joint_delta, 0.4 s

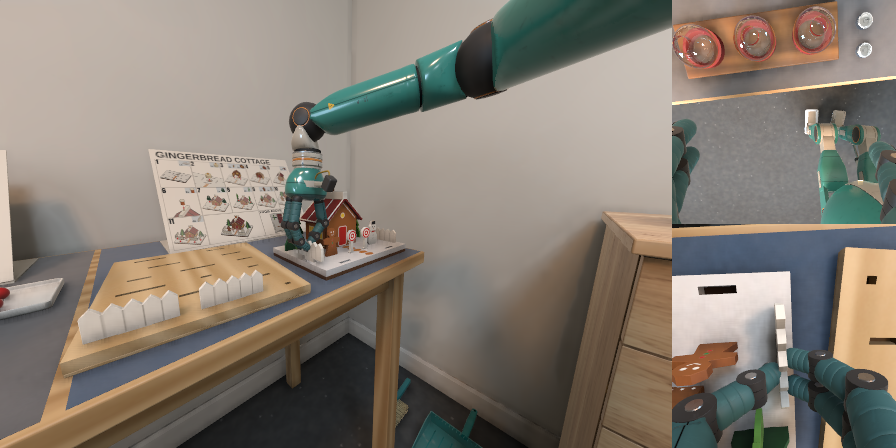R joints 117 71 -92 88 -74 77 121, 568 -252 55, -5 7 -100, -15 99 7, 0, tips 0 -9 144, 12 7 146, -12 7 146. L joints 128 104 -59 120 -55 112 -35, 355 323 296, 0 0 -100, 0 -100 0, 126, tips 0 75 145, 12 -74 147, -12 -74 147. Torso joints 355. Base. Head -34 10. Camera 168 -52 173, 81 -55 -18, -56 -83 0

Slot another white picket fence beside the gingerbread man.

R490497498499495490500501t500526484i500480489m500478488 L500499500499500500500500 B500500500 E499501
